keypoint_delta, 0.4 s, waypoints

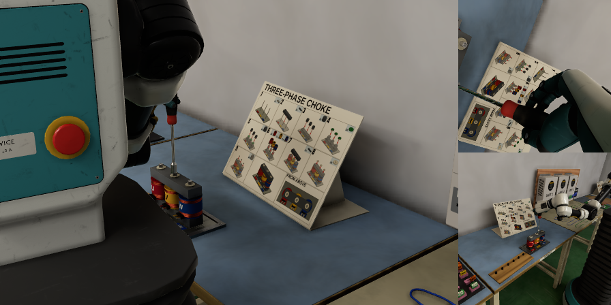R -136 382 1330, 82 56 -14, 5 17 98, 23, tips 13 25 124, 23 63 125, 6 61 125, -10 43 56, -22 42 51. Base. Camera 663, 0 35 94, 100 1 0

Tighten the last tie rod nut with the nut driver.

R497499491506503533500497504t505525492i498486495m500489495r500500500l501500500 B500500500
